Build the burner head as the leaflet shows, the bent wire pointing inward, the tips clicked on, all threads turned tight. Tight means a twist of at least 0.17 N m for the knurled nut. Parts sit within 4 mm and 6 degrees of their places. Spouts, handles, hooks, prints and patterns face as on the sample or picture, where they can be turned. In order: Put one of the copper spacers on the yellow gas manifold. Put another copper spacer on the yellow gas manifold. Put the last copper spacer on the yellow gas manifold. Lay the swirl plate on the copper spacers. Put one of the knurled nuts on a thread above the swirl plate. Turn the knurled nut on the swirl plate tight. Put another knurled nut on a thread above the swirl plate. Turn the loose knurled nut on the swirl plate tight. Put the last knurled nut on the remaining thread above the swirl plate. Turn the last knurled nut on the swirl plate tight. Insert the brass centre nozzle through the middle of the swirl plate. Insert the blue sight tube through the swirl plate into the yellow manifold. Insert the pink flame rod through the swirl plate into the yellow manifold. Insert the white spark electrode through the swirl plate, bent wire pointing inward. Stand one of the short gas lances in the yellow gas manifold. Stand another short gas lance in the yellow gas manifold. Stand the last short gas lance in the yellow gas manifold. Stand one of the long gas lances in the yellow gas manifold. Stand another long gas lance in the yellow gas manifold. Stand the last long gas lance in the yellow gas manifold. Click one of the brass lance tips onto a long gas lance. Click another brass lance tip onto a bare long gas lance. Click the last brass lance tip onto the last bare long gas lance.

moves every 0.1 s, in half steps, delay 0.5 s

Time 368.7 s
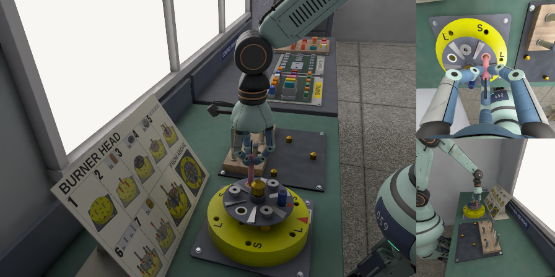C531 R526609403500600499577500564008t500488646i511506646m490506646e597495397

R500524500t501515491i479491486m519486486
R500520500t501516491i478490486m520486486
Rt501516491
R500502500t501517490i477490485m521486484
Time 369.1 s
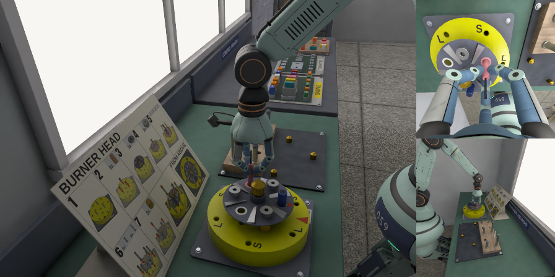C531 R526616403500600499577500564008t500488645i510506645m490506646e593497397

hold
hold
Rt500513493i483492490m516489489
Rt500504498i494497497m506496497
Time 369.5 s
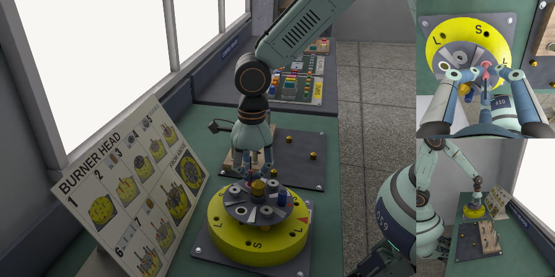C531 R526619403500600499577500564008t500489645i510506645m490506646e591498397

Rt500499500i501500500m499500500
Rt500497500i503502500m497501500
Rt500495500i504503500m496502500
Rt500490500i508505500m491505500
Rt500491501
Rt500494501i505503501m494504501
R500496500m498502501
R500482500
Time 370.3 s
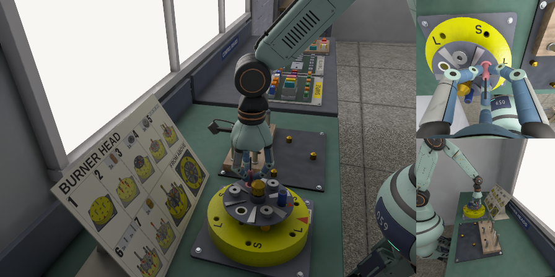C531 R526619403500600499577500564014t500485646i513508646m487507646e591498397

R500466500
R503450500
R501436501
R500430508
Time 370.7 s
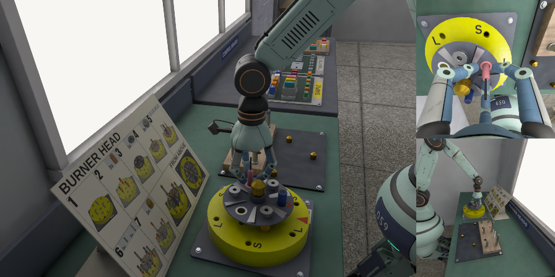C531 R526619403500600499577500564031t500477646i520512646m480512647e591498397

R502432523
R504448557
R504466589
R505484608
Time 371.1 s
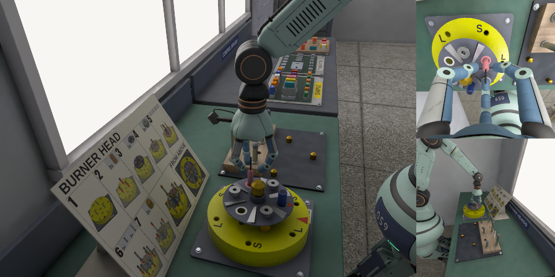C531 R527609403500600499577501564031t500477647i520512647m480512647e597495397

R506498609
R505502608503500500500
R505502608
R506502609
